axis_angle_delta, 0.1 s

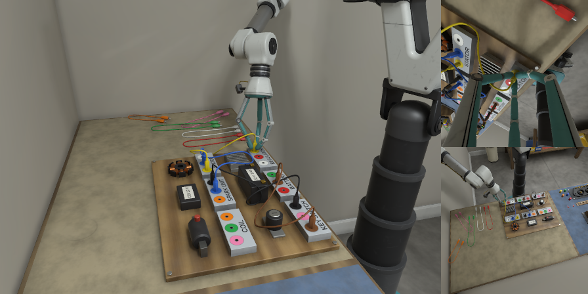R 222 -322 35, 23 26 -94, -93 35 -13, 5, tips 0 -9 198, 7 5 197, -9 5 199. Base. Camera 785 384 474, -48 -76 -44, -85 53 0

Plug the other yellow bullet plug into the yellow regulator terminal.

position: 0.1 0.0 0.2; rotation: -0.31 0.94 0.18 0.2; gripper: 1.7; thumb: 0.0 1.9 -0.7; index: -2.0 -1.3 -0.9; middle: 2.5 -1.5 -1.2
base: 0.0 0.0 0.0
